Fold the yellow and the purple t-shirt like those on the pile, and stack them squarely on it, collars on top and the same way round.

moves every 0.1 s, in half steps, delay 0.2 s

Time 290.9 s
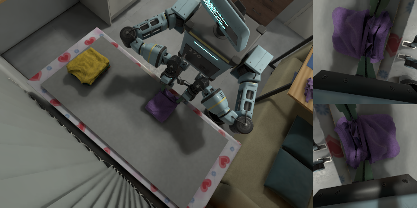C571 R555753353487589457443458430002e497711417 L580754334461590478557542571003e653704289

R503498505 L503500503
R503498505 L503498505
R503500505
L501498502
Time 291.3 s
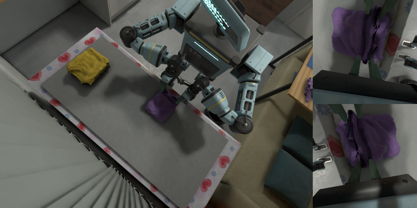C571 R555753354487589457443458430024e497710417 L580754335461589478557542571024e653704289

hold
hold
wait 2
R505488505503498497500 L506488507501500498500
R509474510507498494500 L509474510505500495500
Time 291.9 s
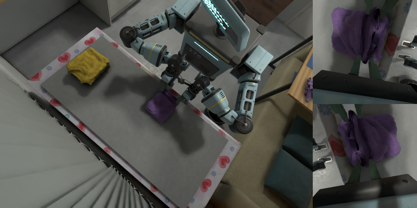C571 R556753354487589457443458430024e497711417 L581754335461590478557542571024e653704289

R508460508512500491500 L509460510510500491500
R505454505516500490500 L505452505514500490500
R496448491515500488500 L496446493515500488500
R484448477515500488500 L484448479517500487500
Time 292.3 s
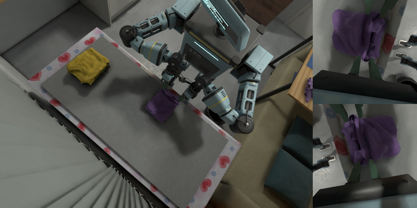C571 R557748356491592462442464427024e497708416 L582749337465592481558537572024e652701289

R473452468515500488500 L473454468515500488500
R467460461515500488500 L467460461515500488500
R467476459515500488500 L467476459515502488500
R469490459514500490500 L467488459514502490500
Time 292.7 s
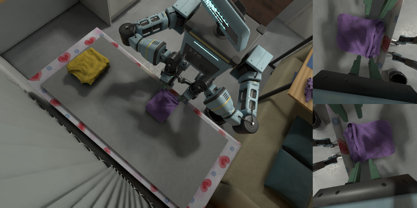C571 R554737352499596472439477424024e496701414 L579738333473596492561523576024e653695288

R469498459512500491500 L467496459512500491500e486494504
R467500459512500491500 L467498459510500491500
R466502457512500491500 L464500458510500491500
R466506455512500491500 L466504455512500491500
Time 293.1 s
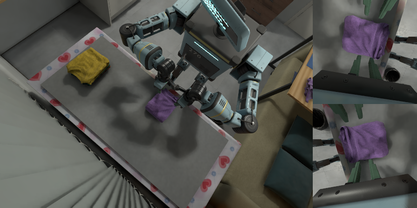C571 R547733343507598483438491422024e497699411 L572734324481598503563510577024e650693289

R463504454510500491500 L463504454512500491500
R463504454511500493500 L463504454510500491500
R471504460509502494500 L468504463509498494500
R478504471507502496500 L476502471505498497500
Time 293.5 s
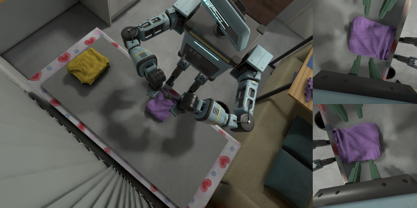C571 R539734334515599492438503421024e500699406 L564735315488599512563498577024e644694290

R488502487 L488502485501500498500
R497500497500500500500 L497500495
L500500500500500500500
hold
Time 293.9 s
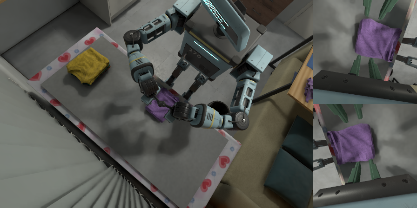C571 R534735327518598497438509422024e504698401 L559735308492598517563492578024e639694292

R499502498500500500530 L500502500500500500530
R497508495 L497506495
R492514492 L494514491
R488522487501500498500 L488522487502500499500
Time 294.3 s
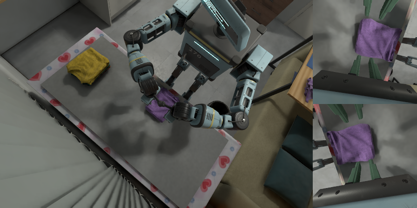C571 R534735327518598497438509422025e504698401 L559736308492598517563492577029e639694292

R487528483 L487530483503500497500
R487532483501500498500 L487534483503500497500
R488532485 L488532485
R491532488502500499500e506506492 L491532488502500499500
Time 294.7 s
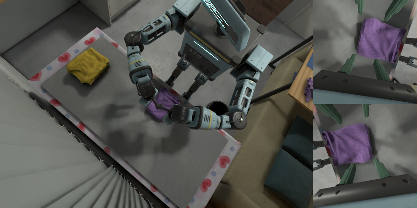C571 R532739324519598498438510422054e505700399 L557740306493598518563490577054e637696293

R494534493502500499500 L494534491503500497500e493508504
R497534497501500498500 L497536495
R498534499 L497532497
R500536500 L500536500
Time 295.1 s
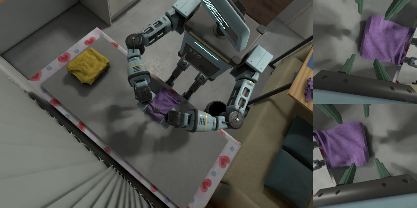C571 R530746322520598499438512422054e506702398 L555747303495598520562487577054e634699295

R502538499 L500538500
R502536499 L501538502
R501536502 L501536502
R501530502 L501530502
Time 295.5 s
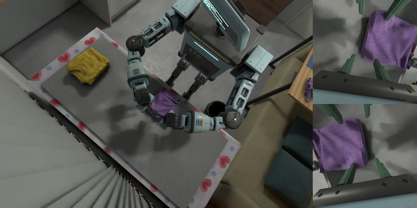C571 R530754322521598499438513422054e507707398 L555755303495598520562487577054e634702295

R501522502 L502522501
R501512502 L500510500
hold
R500500500
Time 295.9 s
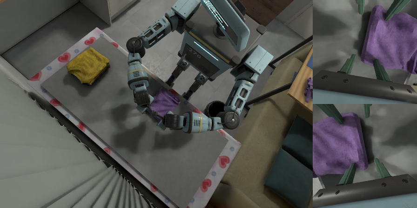C571 R530760322521598499438513422054e508710398 L555761303495598520562487577054e634706296

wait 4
R500502500 L500502500
R502506499 L501506502
R502508499 L501508502
R502508499 L501508502
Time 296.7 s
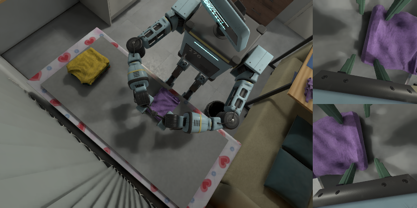C571 R530761322521598499438513422054e508710399 L555762303495598520562487577054e634706296

R500506500 L500506500
R502506499 L498506501
R502506499 L498506501
R502506499 L501508502
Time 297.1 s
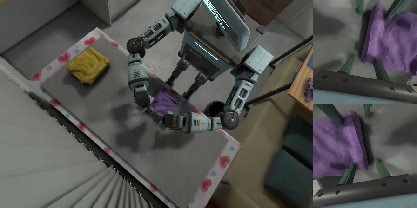C571 R530762322521598499438513422054e508711398 L555764303495598520562487577054e634707296

R500504500
hold
hold
hold
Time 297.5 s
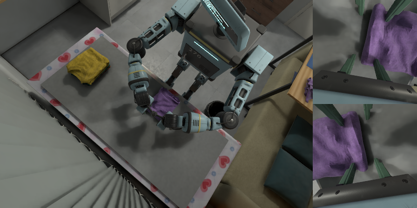C571 R531763322521598499438513422054e508711398 L555765304495598520562487577054e634707296

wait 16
R500504500500500500460 L500502500500498500460
R503504503500500500460 L502502501500498500460
R503504505500500500460 L505502505502500499460
R503504505500500500465 L504500507502500499462
R503506505 L503502505500500500500
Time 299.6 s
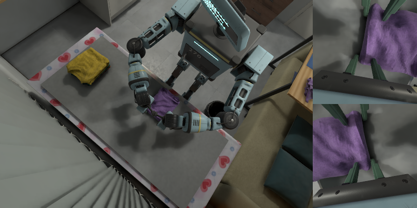C571 R531763323521598499438513422028e508711399 L555765304495598520562487577031e635708296

R504508507 L504504507
R506508509 L506506507
R507508511 L508506508
R507508511 L508506508
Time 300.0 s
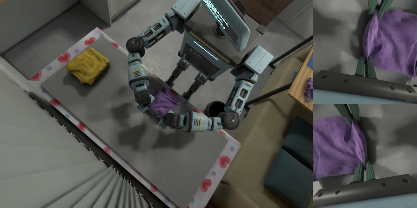C571 R532762323521598499438513422008e507711400 L556765306495598520562487577005e636708296

R507508511 L506506509
R509508510 L507506511
R508506506
L505506505
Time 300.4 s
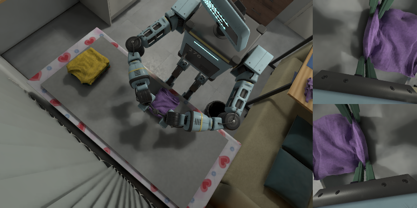C571 R533762325521598499438513422007e506712401 L557765307494598520562488578005e637708295

hold
hold
L502506501
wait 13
R502504501 L502504501
R503496503501500502500 L502494501
R505484503 L504478501
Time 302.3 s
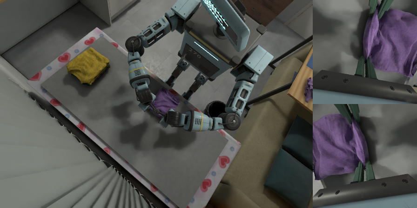C571 R533762326521598499438513422007e506712401 L558765307494598520562488578005e638708295

R505466503499500502500 L504460501498502501500
R505452505 L505446503496500501500
R506448507497500503500 L505440505496500501500
R506446509497500503500 L506442507496500501500
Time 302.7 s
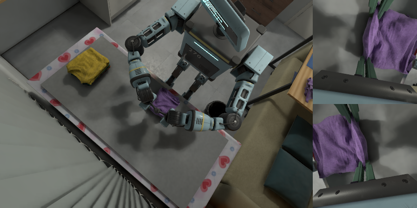C571 R534758326520598499438512422007e505710401 L558760308495598520562488577005e638706294

R507444511495500505500 L507442511495500503500
R509444512495500505500 L510444514495500505500e513468493
R512444513495500503500 L512444513495500505500e514466492
R512442513495500503500 L512444513495500503500
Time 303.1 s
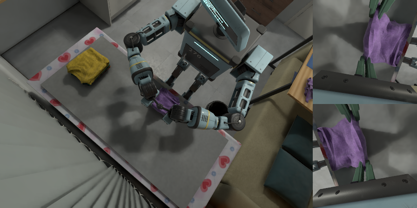C571 R535746328517598496438508422007e503705403 L560747309493598516562492578005e640701293

R509444512495500503500 L512446513495500503500
R506442509495500505500e493466504 L509442510495500503500
R506442509495500505500e494464502 L506444509495500503500
R506442509495500503500e496468501 L506444509495500503500
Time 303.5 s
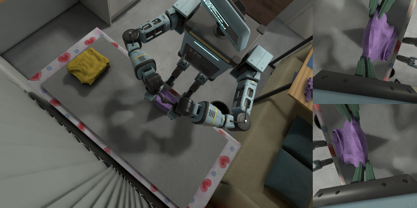C571 R538734331514599492437502422007e502700404 L562735312489599512563497578005e642694291

R505442505493500504500 L506440507495500505500
R505442503493500506500 L503440505495502505500
R502442501495500505500e502458499 L501442504495500503500
R500442500495500503500e499444504 L500442500493500504500
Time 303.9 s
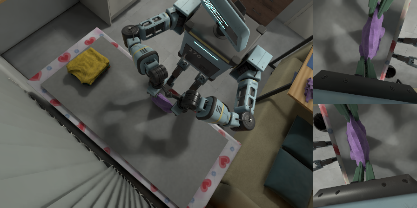C571 R539721332511599487437497422007e501692404 L563722314486599508563503578005e643687291

R498440499493500504500e501446504 L497442497493500506500
R497442495493500506500e506460498 L497444497495500505500
R496438491493500506500e508454500 L494438493495500505500
R493442489495500503500e509448502 L494442491495500503500
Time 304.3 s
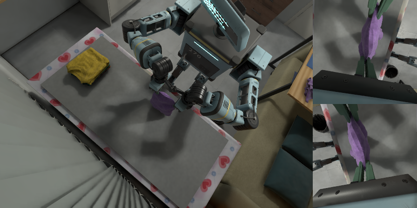C571 R539708333507598483437492422007e501682405 L563710314483598504563508577005e642681291

R491444490495500503500e509448504 L491444490493500504500
R489442488493500506500e512458499 L489444488493500506500
R491452488 L491452488495500503500
R493468489497500503500 L493468489497500503500
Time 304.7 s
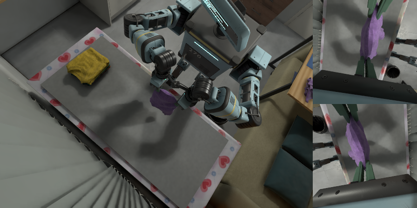C571 R538695331504598479438486423007e503672405 L562697312479598500562513577005e641673293

R497486495 L495484495
R498494499
hold
hold
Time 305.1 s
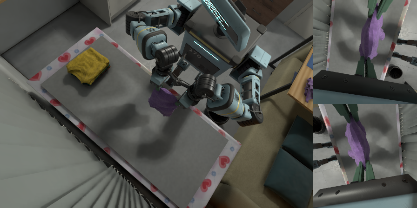C571 R537688329502597477438483423007e505668404 L560689310477597497562517577005e640669295

hold
hold
hold
hold
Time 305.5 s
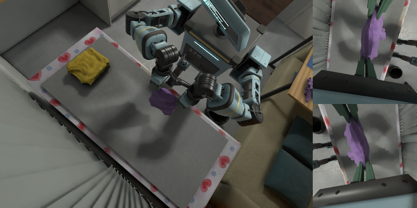C571 R536688329502597477438483423007e505667404 L560689310477597497562517577005e640669295

hold
hold
hold
hold
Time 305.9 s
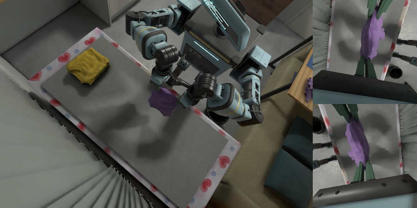C571 R536688329502597477438483423007e505668404 L560689310477597497562517577005e640669295

hold
hold
hold
hold
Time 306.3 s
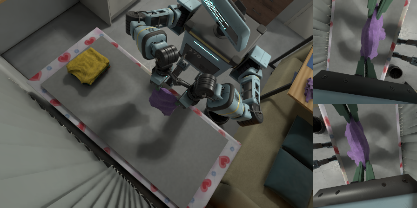C571 R536688329502597477438483423007e505668404 L560689310477597497562517577005e640669295

hold
B501498499
B504494495
B509489489
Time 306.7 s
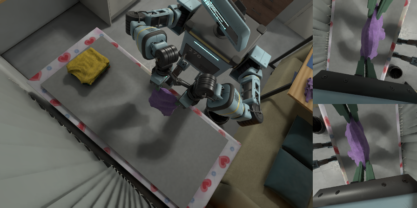C571 R536688329502597477438483423007e505668404 L560689310477597497562517577005e640669295

B513483483
B516478478
B519474475
B522470471
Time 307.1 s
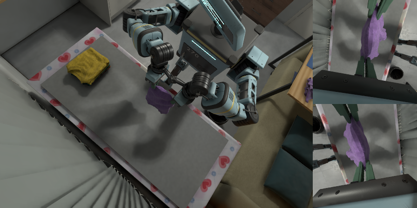C571 R529688332501597477436483425007e499667408 L552689312477597498564517575005e631669295

B523466468
B525464465
B526463464
B526463465
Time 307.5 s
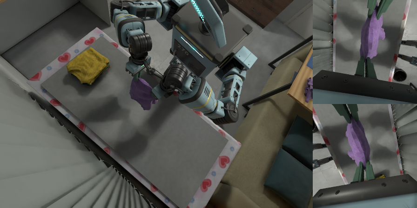C571 R507688341499597477430483431007e483668419 L528689320477597500570517569005e605669296

B526463465
B525465466
B523467468
B521470472
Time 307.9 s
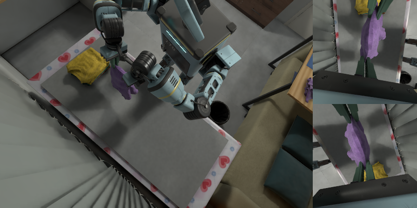C571 R479688356497597477423483439007e465668437 L498689333477597502577517561005e572669301

B518474475
B515480480
B512484484
B508490490
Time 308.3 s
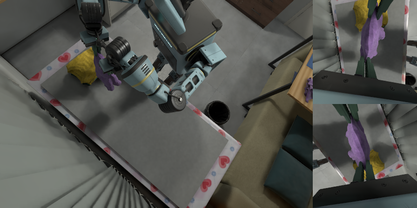C571 R458688371495597477418483445007e451668452 L475689346478597504582517554005e547669307

B503495496
hold
hold
hold
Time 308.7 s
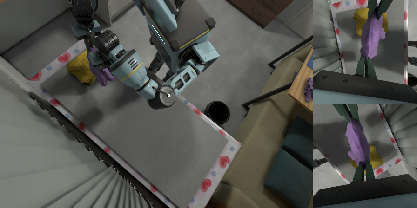C571 R450688377494597477416483448007e446668458 L466689351478597505584517551005e537669310

hold
hold
hold
hold
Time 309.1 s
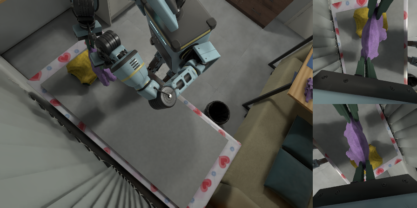C571 R451688377494597478416483448007e446668458 L467689351477597505584517552005e537669310

hold
hold
hold
hold
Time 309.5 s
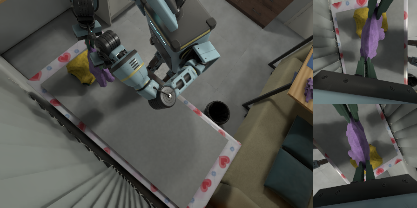C571 R451688377494597478416483448007e446668458 L467689351477597505584517552005e537669310

hold
hold
R489500499498498501500 L490500501498498501500
R475500498499496502500 L480500501499496502500
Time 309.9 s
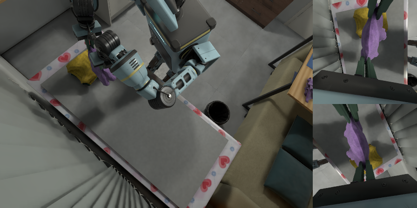C571 R451688377494597478416483448007e446668458 L467689351477597505584517552005e537669310

R458500496497492503500 L466500503497492503500
R449498495497490503500 L457498503497490505500
R445498494495490505500 L453498502495488505500
R445498494495490505500 L455498501495488505500
